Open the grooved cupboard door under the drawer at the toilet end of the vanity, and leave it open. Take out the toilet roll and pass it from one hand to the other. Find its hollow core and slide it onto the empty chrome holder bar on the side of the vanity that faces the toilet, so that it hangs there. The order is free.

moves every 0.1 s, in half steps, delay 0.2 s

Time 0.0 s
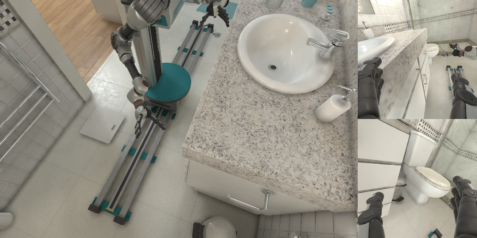C561 R471725355545511411421458455126t500425645i523574647m500574647r477574647e420689484 L554667495494515401404524510126t500576645i523426647m500426647r477426647e540695625

hold
R506500508504496498500 L496506502
R515500519510488495500 L492518503
R525498532517478494500 L486530506
R535498544522470494500 L479538508
R540498551527466495500 L476544508
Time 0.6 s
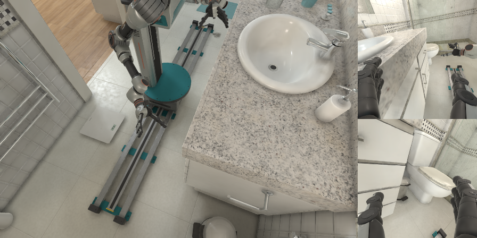C561 R473725358550514415423462448126t500425645i523574647m500574647r477574647e417687484 L553669496494515401403524510126t500576645i523426647m500426647r477426647e538695626

R540498554530466498500 L479544508
R538498547525470499500 L482538508
R531498537520478499500e477478481 L486530506
R519498521511486500500e491492492 L489518503
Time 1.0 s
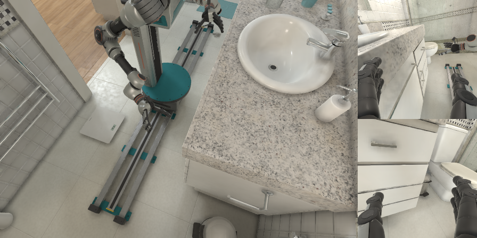C561 R482725370569528433437477426126t500425645i523574647m500574647r477574647e404676478 L548679497494515401404524510126t500576645i523426647m500426647r477426647e531693631

R507498507506492500500e496496496
Re497498494 L500502500
R500500500
hold
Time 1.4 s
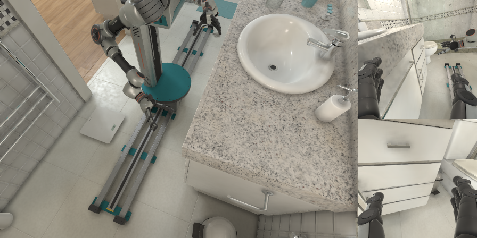C561 R485725374574532442444483419126t500425645i523574647m500574647r477574647e401673476 L547682498494515401404524510126t500576645i523426647m500426647r477426647e527692633

hold
B500496499
B499486496
B499473493
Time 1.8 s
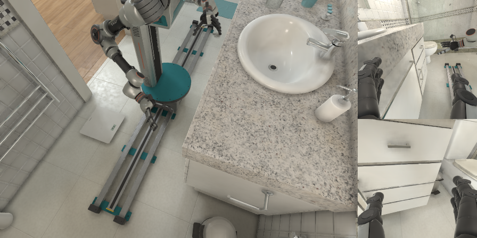C561 R485725374575532442444483419126t500425645i523574647m500574647r477574647e401673476 L547682498494515401404524510126t500576645i523426647m500426647r477426647e527692633

B499460490
B499449487
B499442485
L499500499 B499439485
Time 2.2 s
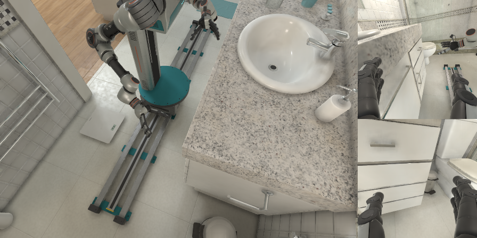C561 R477725361573532440442483420126t500425645i523574647m500574647r477574647e396673467 L542682484491515402404524512126t500576645i523426647m500426647r477426647e526692622

B500439485
B501442485
B502449486
B502459489
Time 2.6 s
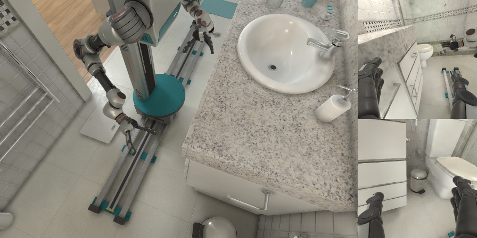C561 R461725336570533437439483423126t500425645i523574647m500574647r477574647e386673446 L531682455487515402404524517126t500576645i523426647m500426647r477426647e522692595

B501470492
B501483496
hold
hold
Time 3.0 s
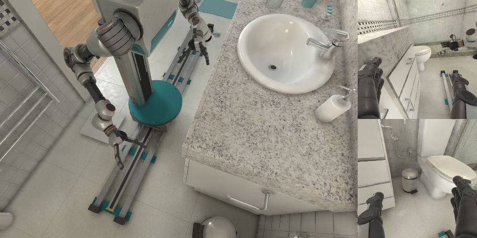C561 R451725320568533435436483425126t500425645i523574647m500574647r477574647e378673431 L525682437484516403405524520126t500576645i523426647m500426647r477426647e519692575

hold
hold
hold
hold
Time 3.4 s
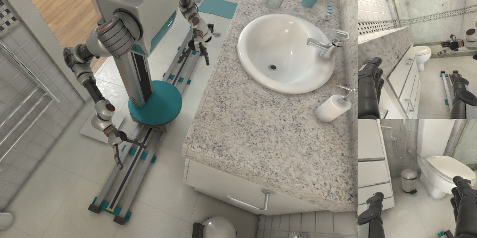C561 R451725321568532435436483425126t500425645i523574647m500574647r477574647e378673430 L525682438484515402405524520126t500576645i523426647m500426647r477426647e519692574

hold
hold
hold
R500498500 L500498500
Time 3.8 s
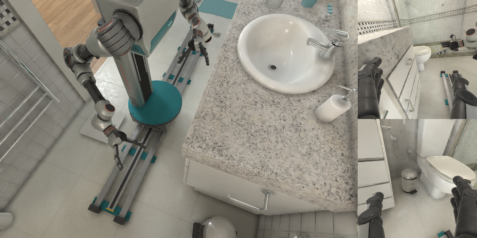C561 R451725320568532435436483425126t500425645i523574647m500574647r477574647e378673430 L525682438484515403405524520126t500576645i523426647m500426647r477426647e519692574

R500486500e500488500 L500488500e500488500
R500472500e500470500 L500472500e500470500
R500460500e500460500 L500458500e500458500
R500450500e503458506 L500450500e504458498
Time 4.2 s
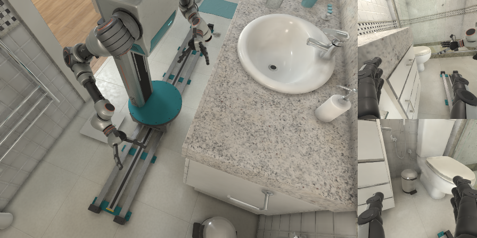C561 R451723320568532435436483425126t500425645i523574647m500574647r477574647e378672430 L525680437484515403405524520126t500576645i523426647m500426647r477426647e519692574

R500450500e503460506 L500450500e504460498
R500458500e501460501 L500456500e501460499
R500458500e500460500 L500458500e500460500
R500460500e500460500 L500460500e500460500
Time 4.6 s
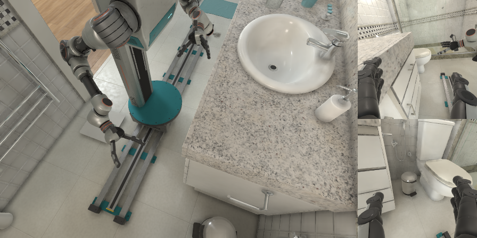C561 R451713320568533435436483425126t500425645i523574647m500574647r477574647e378663431 L525669438484515403405524520126t500576645i523426647m500426647r477426647e520683573

R500462500e499460499 L500462500e500460500
R500460500e500460500 L500460500e500460500
R500460500e500460500 L500460500e500460500
R500464500e500460497 L500462500e500460500
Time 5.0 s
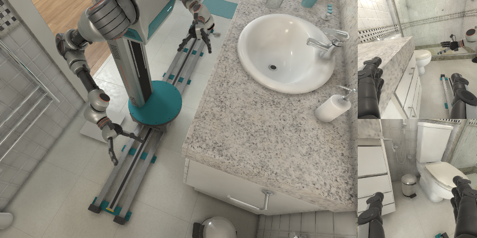C561 R451704320568532435436483425126t500425645i523574647m500574647r477574647e378654431 L525660437484515403405524520126t500576645i523426647m500426647r477426647e520674573

R500472500e497460492 L500472500e496460502
R500484500e497472492 L500486500e493472502
Re498490496
L500500500
